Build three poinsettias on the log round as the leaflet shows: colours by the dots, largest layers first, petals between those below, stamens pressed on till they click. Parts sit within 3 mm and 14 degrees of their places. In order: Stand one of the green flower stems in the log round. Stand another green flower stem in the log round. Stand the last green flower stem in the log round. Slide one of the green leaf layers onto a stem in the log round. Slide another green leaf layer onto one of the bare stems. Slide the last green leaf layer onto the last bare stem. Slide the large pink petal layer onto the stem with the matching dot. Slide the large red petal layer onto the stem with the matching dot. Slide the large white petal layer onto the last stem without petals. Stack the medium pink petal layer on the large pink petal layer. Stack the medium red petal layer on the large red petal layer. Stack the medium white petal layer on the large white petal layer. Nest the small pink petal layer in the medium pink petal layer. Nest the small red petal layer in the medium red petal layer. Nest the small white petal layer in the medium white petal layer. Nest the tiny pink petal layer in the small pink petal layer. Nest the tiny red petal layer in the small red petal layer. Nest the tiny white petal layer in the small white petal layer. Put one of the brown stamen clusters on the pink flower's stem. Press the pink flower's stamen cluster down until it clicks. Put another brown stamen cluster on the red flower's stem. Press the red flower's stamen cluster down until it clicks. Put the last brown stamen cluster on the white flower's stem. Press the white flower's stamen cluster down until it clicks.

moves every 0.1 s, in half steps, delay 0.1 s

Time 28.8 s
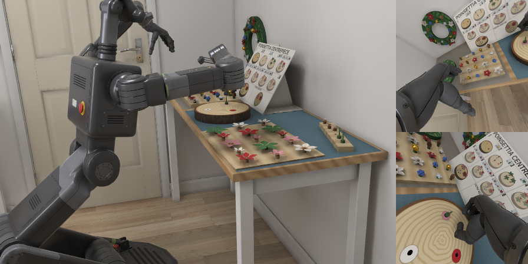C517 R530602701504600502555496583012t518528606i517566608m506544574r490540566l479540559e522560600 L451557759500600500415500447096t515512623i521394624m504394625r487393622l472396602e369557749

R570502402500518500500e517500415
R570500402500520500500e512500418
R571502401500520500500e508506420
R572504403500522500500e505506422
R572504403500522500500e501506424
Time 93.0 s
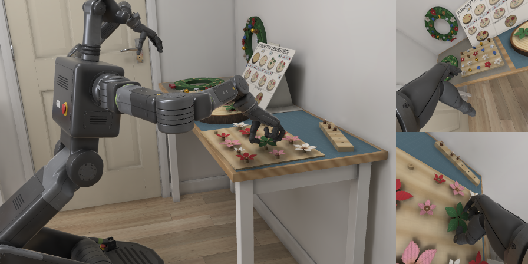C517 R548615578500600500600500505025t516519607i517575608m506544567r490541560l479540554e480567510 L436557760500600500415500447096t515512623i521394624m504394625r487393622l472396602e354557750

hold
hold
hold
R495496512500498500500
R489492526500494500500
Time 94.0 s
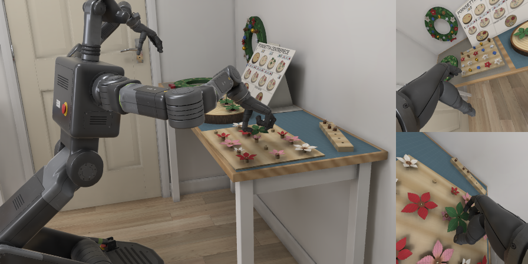C517 R541609597501600499598499520025t516519607i517575608m506544566r490541560l479540554e489565518 L436557760500600500415500447096t515512623i521394624m504394625r487393622l472396602e354557750

R456482615497468499500
R455482614497466499500
R453480615497466499500
R455480614498464496500
R455482614498464496500e543484586
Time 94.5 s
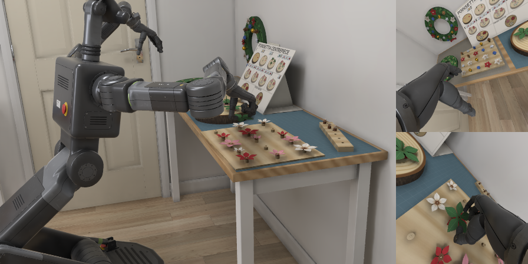C517 R531605625503600496589499546025t516519607i517575608m506544566r490541560l479540554e502563536 L436557760500600500415500447096t515512623i521394624m504394625r487393622l472396602e354557750

R457482613499464498500e538484591
R457482613497464499500e534482595
R455482614497464499500e530486600
R456480615499464498500e524484601
R455480614499466498500
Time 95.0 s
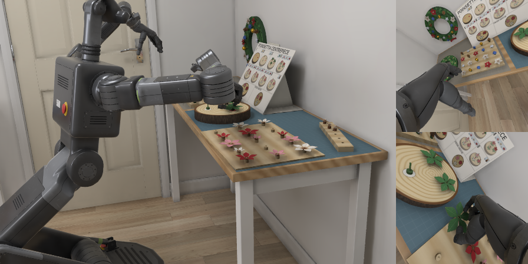C517 R522601650505600495573500568025t516519607i517575608m506544566r490541560l479540554e509560554 L436557760500600500415500447096t515512623i521394624m504394625r487393622l472396602e354557750

R457482613499466498500
R457480613498468496500
R457482608498470496500
R458482603499474498500e491486601
R463484591500478500500e487488589
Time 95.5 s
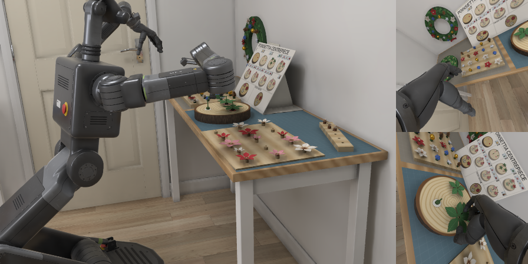C517 R511597680508599494550501586025t516519607i517575608m506544566r490541560l479540554e511556584 L436557761500600500415500447096t515512623i521394624m504394625r487393622l472396602e354557750

R475486566500484500500e488492566
R484492541500490500500e491494542
R492496518502496499500e495498521
R496496505
hold
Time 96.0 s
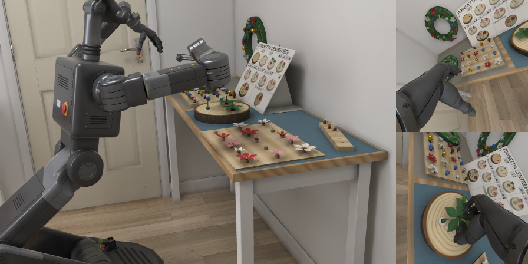C517 R507596690509599494543501590025t516519607i517575608m506544566r490541560l479540554e509555593 L436557760500600500415500447096t515512623i521394624m504394625r487393622l472396602e354557750

hold
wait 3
R502498495
hold
hold
hold
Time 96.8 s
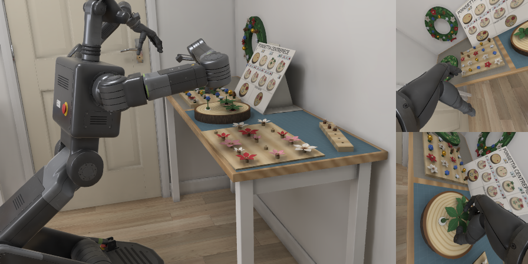C517 R508596690509599495543501590025t516519607i517575608m506544566r490541560l479540554e509555593 L436557761500600500415500447096t515512623i521394624m504394625r487393622l472396602e354557750

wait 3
R494510497
R489520497
R485530497
R487528498
R490526499
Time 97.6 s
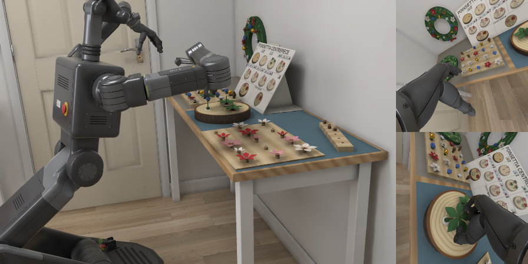C517 R506601690509599495543501590025t516519607i517575608m506544566r490541560l479540554e509557593 L436557761500600500415500447096t515512623i521394624m504394625r487393622l472396602e354557750

R496520497
R496514497500500500500
R498510496
R499504498
hold
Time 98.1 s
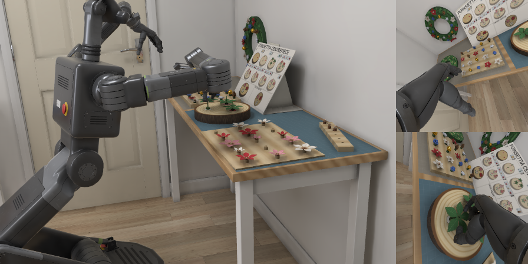C517 R505605690509599494544501590025t516519607i517575608m506544566r490541560l479540554e510560593 L436557760500600500415500447096t515512623i521394624m504394625r487393622l472396602e354557750

hold
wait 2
R499506498
R499516498
R498526496
R500526496
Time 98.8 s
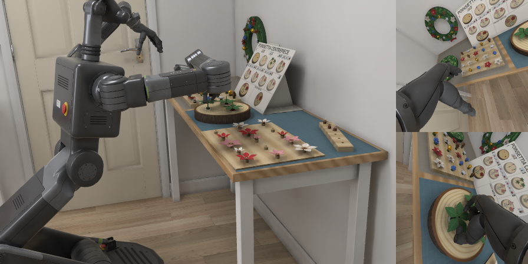C517 R505607690509599494543501590025t516519607i517575608m506544566r490541560l479540554e510561593 L436557761500600500415500447096t515512623i521394624m504394625r487393622l472396602e354557750

R500520496
R501512497r499501499l500501499
R499506498500500500500t500501501i500499501m500500502r499500501l500500501
Rt500496503i499503503m500500505r500500503l500499503
Rt498493505i498506505m500500506r500500504l500499503
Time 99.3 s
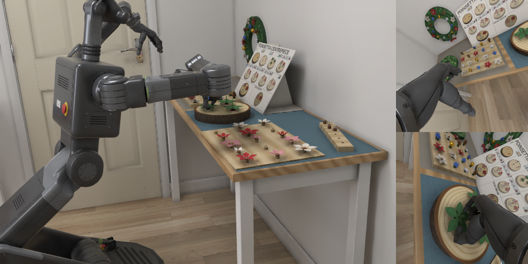C517 R505611690509599494543501590025t516519607i517575608m506544567r490541560l478540555e510563593 L436557760500600500415500447096t515512623i521394624m504394625r487393622l472396602e354557750

Rt498492504i499508504m500500506r500500504l500500503
Rt499493503i499507503r500500502
Rt500498501i500502501r500500502l501500502
Rt501500500
Rr500499501
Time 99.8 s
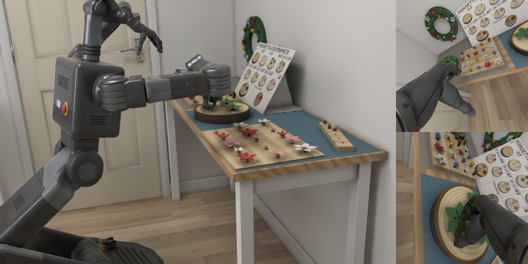C517 R505611690509599494543501590038t514511612i515583614m506543574r490541565l479539559e510563593 L436557761500600500415500447096t515512623i521394624m504394625r487393622l472396602e354557750

Rr500499501
hold
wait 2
R501492497
R501484497
R501472497e498480501
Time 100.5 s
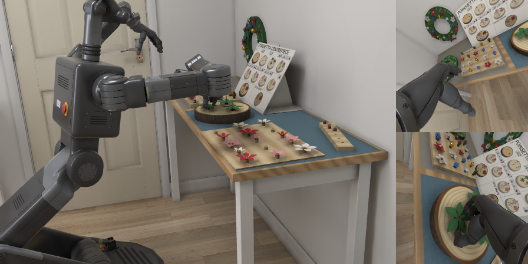C517 R505610690509599494543501590036t515511612i515582614m506543574r490540566l479539559e510563593 L436557761500600500415500447096t515512623i521394624m504394625r487393622l472396602e354557750

R499464494
R502458478500502500500
R504462457500506500500t500502498i500498497
R511478425501512502500t500503500i500497500m500500499
R516496400503516501500t500501498i500499498m500501500
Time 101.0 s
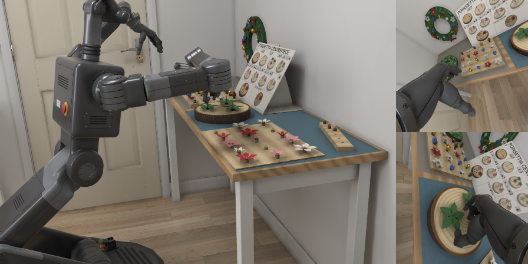C517 R506603687509599494545501589036t515512611i515582613m506543574r490540566l479539559e510558590 L436557761500600499415500447096t515512623i521394624m504394625r487393622l472396602e354557750

R520508386504520503500t500502500i500498500m500500499e508506398
R518510383502522504500t500505500i501495499m500500498r500500498l500500498e501506394
R517510386502524504500t500500499i500500499m500500501r500500501l500500501e494508398
R516512384501526502500t500498499m500500501r500500501e488510395
R518512383501526502500l500500501e481510394
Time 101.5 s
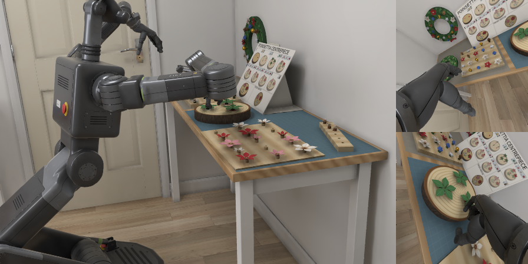C517 R509604661507600495559500581029t515516611i516577611m506544573r490540565l479539558e511560566 L436556760500600500415500447096t515512623i521394624m504394625r487393622l472396602e354557750

R518510383502526504500e472510392
R519510385502526504500e466512389
R519510385504526503500e456512392
R518512383502526504500e447512392
R518510383502526504500
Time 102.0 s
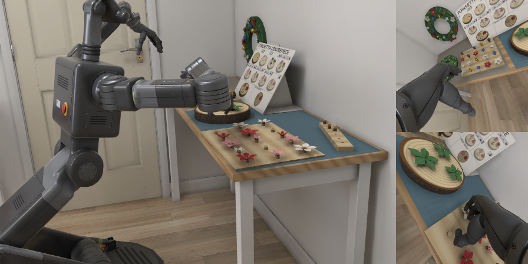C517 R514607634504600497575499566033t515513610i515580611m506544574r490540566l479539559e504563540 L436557760500600499415499447096t515512623i521394624m504394625r487393622l472396602e354557750

R516510384502526504500
R517512386503524501500
R517510386503522501500
R518510387501522502500
R517508395502520504500
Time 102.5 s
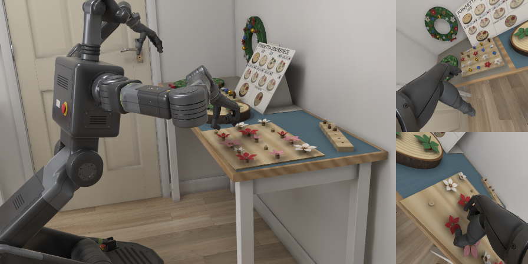C517 R518610604502600499588499548033t515513610i515580611m506544574r490540566l479539559e481566512 L436557760500600500415500447096t515512623i521394624m504394625r487393622l472396602e354557750

R513508408501516502500
R509506433501510502500
R505504456500506500500
R503500480
hold
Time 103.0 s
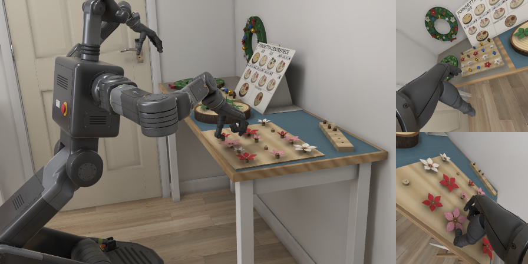C517 R521612586500600500592500539033t515513610i515580611m506544574r490540566l479539559e468566503 L436556760500600500415500447096t515512623i521394624m504394625r487393622l472396602e354557750

R500498500
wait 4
R498500501
hold
hold
hold
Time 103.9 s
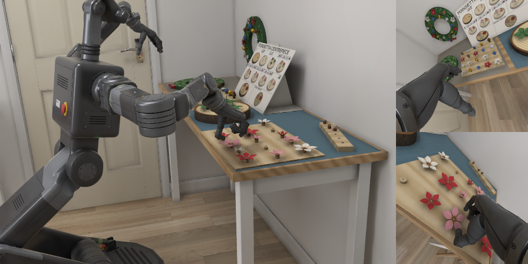C517 R521612586500600500592500539033t515513610i515580611m506544574r490540566l479539559e468566503 L436556760500600500415500447096t515512623i521394624m504394625r487393622l472396602e354557750

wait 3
R500504500
R500512500
R500520500
R500524500
R498522501
R497518499
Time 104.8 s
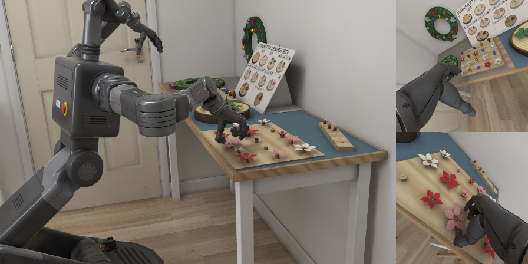C517 R521616586500600500592500539033t515513610i515580611m506544574r490540566l479539559e469566503 L436557760500600500415500447096t515512623i521394624m504394625r487393622l472396602e354557750

hold
hold
hold
Rt501505497i501495497
Rt502511497i502490497
Rt501507499i500499500
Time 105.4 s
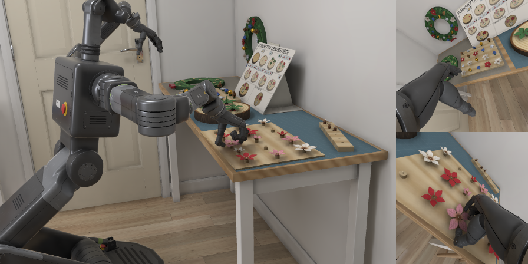C517 R521618586500600500592500539032t515514609i515579610m506544574r490540566l479539559e469566503 L436556760500600500415500447096t515512623i521394624m504394625r487393622l472396602e354557750

Rt500503498i500497498m500500498r500500498l500500499
Rt500503498i500497498m500500497r500500497l501500497
Rm500500497
Rm500500497r500500497
Rm500500497r500500497l500500498
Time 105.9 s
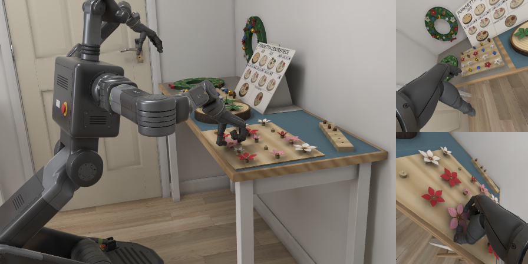C517 R521618586500600500592500539023t516520606i516574607m506544571r490540563l479539557e469566503 L436557760500600500415500447096t515512623i521394624m504394625r487393622l472396602e354557750

R500496500m500500497l500500498
R500490500m500500497r500501498
R500484500r500501498l500501498
R500476500
R499472498
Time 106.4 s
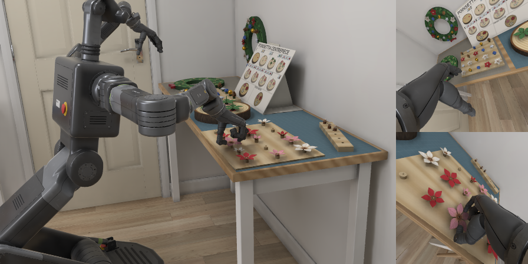C517 R521617586500600500592500539023t516520606i516574608m506544567r490541560l479540554e469566503 L436556760500600500415500447096t515512623i521394624m504394625r487393622l472396602e354557750

R499470498
R499476498
hold
hold
hold
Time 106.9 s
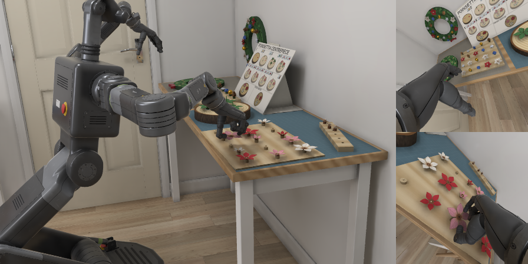C517 R521612586500600500592500539023t516520606i516574608m506544567r490541559l479540553e469566503 L436557760500600500415500447096t515512623i521394624m504394625r487393622l472396602e354557750

R500496512
R499494528
R501490556
R503486580497498499500
R505484605497496499500e603494580
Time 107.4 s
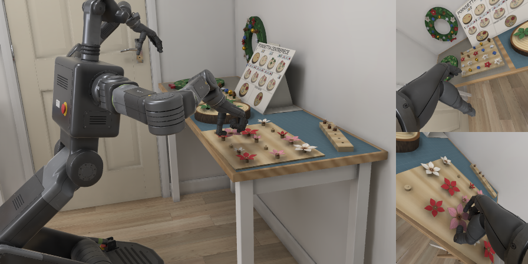C517 R521611593500600500592500539023t516520606i516574608m506544567r490541559l479540553e474566506 L436556760500600500415500447096t515512623i521394624m504394625r487393622l472396602e354557750

R505482616
R503480622499496498500
R503480622498496496500
R502480620498496496500
R502480620498496496500e564482625
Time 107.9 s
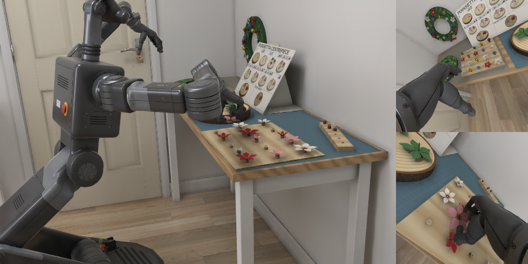C517 R523606624502600498591500542023t516520606i516574608m506544567r490541559l479540553e501563535 L436557760500600500415500447096t515512623i521394624m504394625r487393622l472396602e354557750

R502480620499496498500e552480627
R504480619499496498500e539480629
R505480621499496498500e530484625
R504480619498496496500
R504482619498496496500
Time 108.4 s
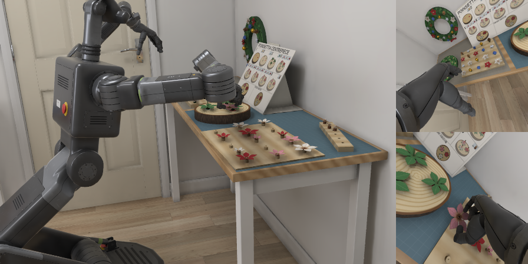C517 R524602651502600496590500544023t516520606i516574608m506544567r490541559l479540553e510559559 L436557760500600500415500447096t515512623i521394624m504394625r487393622l472396602e354557750

R504482619498496496500
R502482620499496498500
R503484617499496498500e483486619
R504486619501496497500e475486616
R506486618501496497500
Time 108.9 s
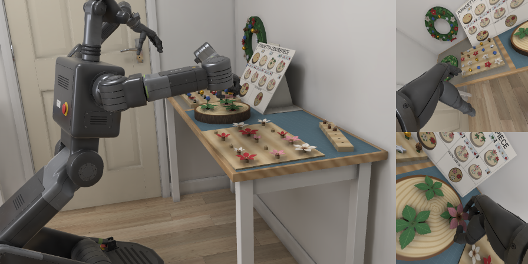C517 R525598683504600493588500548023t516520606i516574608m506544567r490541559l479540553e509556595 L436557761500600500415500447096t515512623i521394624m504394625r487393622l472396602e354557750

R503488610
R505488596501498497500
R505490571501498497500
R504492544
R502496520
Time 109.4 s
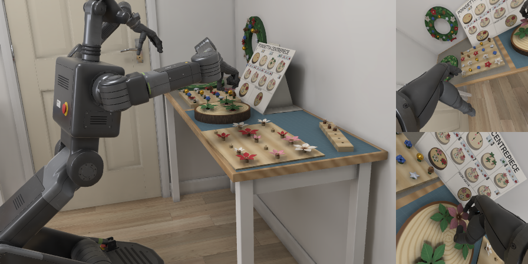C517 R526597704505600492587499549023t516520606i516574608m506544567r490541559l479540553e501555614 L436557761500600500415500447096t515512623i521394624m504394625r487393622l472396602e354557750

hold
R501498497
hold
hold
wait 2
R500496496
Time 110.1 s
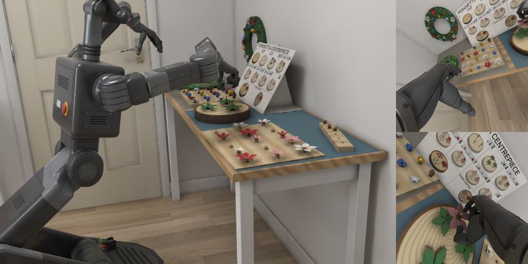C517 R526597705505600493587499549023t516520606i516574608m506544567r490541559l479540553e500556616 L436557761500600500415500447096t515512623i521394624m504394625r487393622l472396602e354557750

hold
R500496496
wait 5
R496506500
R493516504498500501500
R489526506
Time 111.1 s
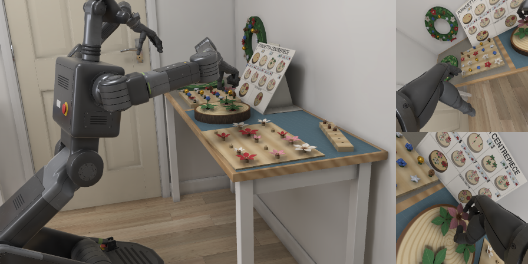C517 R526598705505600493587499549023t516520606i516574608m506544567r490541559l479540553e500556617 L436557760500600500415500447096t515512623i521394624m504394625r487393622l472396602e354557750

R491526505
R493522504
R496516500
R499512498
R500510496
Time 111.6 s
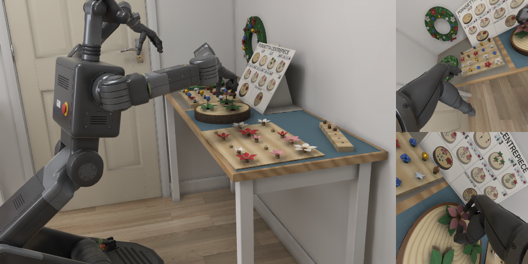C517 R524603707505600492587500549023t516520606i516574608m506544567r490541559l479540553e499559618 L436557761500600500415500447096t515512623i521394624m504394625r487393622l472396602e354557750

Re497496504
hold
hold
R499498498
hold
hold
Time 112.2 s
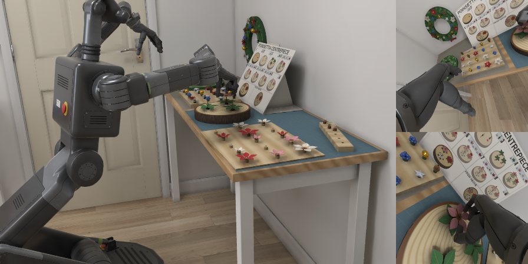C517 R525604707505600492587500549023t516520606i516574608m506544567r490541559l479540553e499559618 L436557761500600500415500447096t515512623i521394624m504394625r487393622l472396602e354557750

hold
R498504496
R498512496
R498520496
R501522497
R501518497
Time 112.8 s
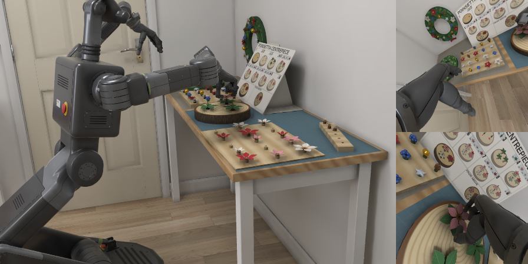C517 R524607707505600492587500549023t516520606i516574608m506544567r490541559l479540553e500561618 L436557761500600500415500447096t515512623i521394624m504394625r487393622l472396602e354557750

R501510497r500501500
Rt500501500i500498500m500500501r500500501l500500501
R498500496t500497502i500503501m500500505r499500503l500499504
Rt499494502i499505502m500500506r500500504l500499503
Rt499493502i499506502m500500506r500500504
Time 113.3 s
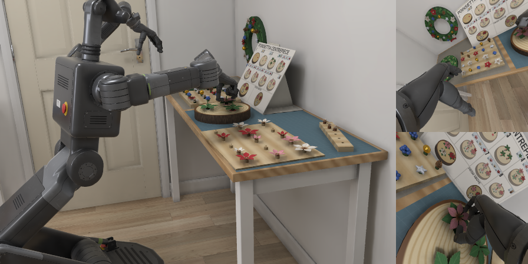C517 R525609707505600492587499549025t516519607i516575608m506544570r490541561l478540556e500562618 L436557760500600500415500447096t515512623i521394624m504394625r487393622l472396602e354557750

Rt499496501r500500502l500500502
Rr500500502
hold
Rr500499501l501500501
Rr500499501l501500501
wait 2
R499490498
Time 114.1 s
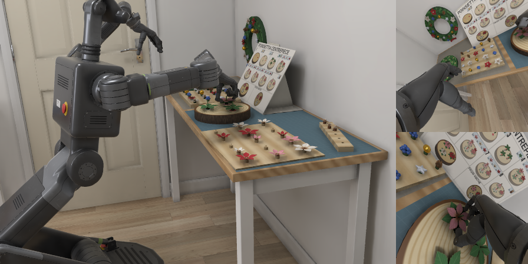C517 R525609707505600492587500549033t515514609i515580610m506544574r490540566l479539559e500562618 L436557761500600500415500447096t515512623i521394624m504394625r487393622l472396602e354557750

R499482498
R498468496
R499458489
R506460460500504500500
R512472427500510500500
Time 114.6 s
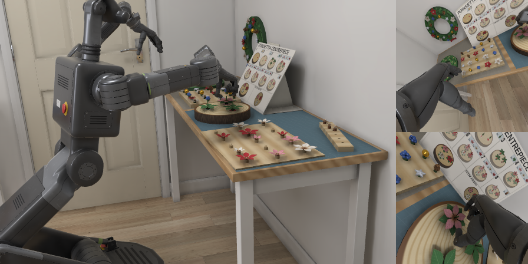C517 R524603706505600492587499549033t515514609i515580610m506544574r490540566l479539559e500559617 L436557761500600500415500447096t515512623i521394624m504394625r487393622l472396602e354557750

R517486395503516501500e541488413
R519492380503518501500e541490400
R517498374503518501500e536496391
R517502374504518503500e529506395
R518506376504520503500e522508394
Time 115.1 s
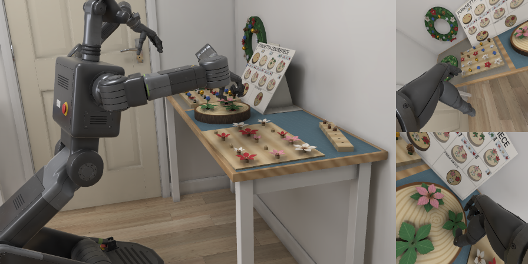C517 R529601678504600494593498536033t515514609i515580610m506544574r490540566l479539559e510557591 L436557760500600500415500447096t515512623i521394624m504394625r487393622l472396602e354557750

R518512376504524503500e514510397
R518518376504524503500e507512400
R518520376502524504500e501514394
R518522376502522504500e495516395
R518522376504522503500e487516393
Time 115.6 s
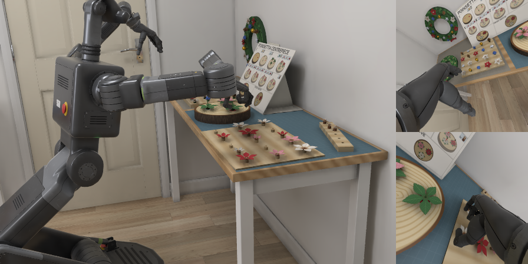C517 R533605652502600497598499520033t515514609i515580610m506544574r490540566l479539559e511559571 L436557760500600499415499447096t515512623i521394624m504394625r487393622l472396602e354557750

R518522376503522501500
R518520378503520501500
R517520386501518502500
R516518400501514502500
R510512426501510502500
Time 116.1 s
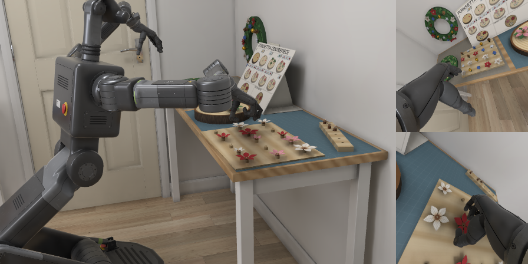C517 R537611621500600500600500502033t515514609i515580610m506544574r490540566l479539559e504564541 L436557760500600500415500447096t515512623i521394624m504394625r487393622l472396602e354557750

R505508451
R502502478500502500500
R501500490
hold
hold
hold
